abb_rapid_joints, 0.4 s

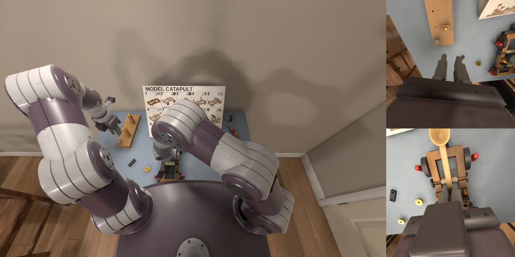R joints -58 35 31 98 -55 15 111, 311 117 69, 25 -1 -97, 0 -100 0, 11. L joints 29 17 35 91 1 37 132, 398 372 171, 0 -1 -100, -33 -94 1, 21. Torso joints 747. Base. Head 0 57. Camera 12 3 809, 54 0 -84, 0 -100 0
T_ROB_R: MoveAbsJ [-57.7,35.0,30.6,97.7,-55.2,15.3,111.2], vmax, fine, tool0;
T_ROB_R: g_MoveTo 10.9;
T_ROB_L: MoveAbsJ [28.5,17.4,34.6,91.4,0.6,36.6,131.7], vmax, fine, tool0;
T_ROB_L: g_MoveTo 20.7;
Set_torso [747.2];
Set_base [0.0,0.0,0.0];
Set_head [0.0,57.4];

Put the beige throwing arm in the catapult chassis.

T_ROB_R: MoveAbsJ [-57.7,35.2,32.8,95.8,-57.3,14.8,113.4], vmax, fine, tool0;
T_ROB_R: g_MoveTo 0.0;
Set_base [0.1,0.0,0.0];
